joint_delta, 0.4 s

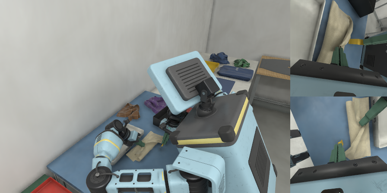R joints 150 20 -107 139 87 -58 29, 318 -17 68, 20 23 -95, 98 0 20, 1. L joints 109 33 -82 98 122 -78 -21, 428 43 39, -47 -51 -72, -84 0 54, 2. Torso joints 362. Base. Camera -28 707 821, 47 -72 -50, -84 -54 -1

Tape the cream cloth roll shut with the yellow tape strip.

R500507504498511502490499 L500504503508497505501498 B500500500
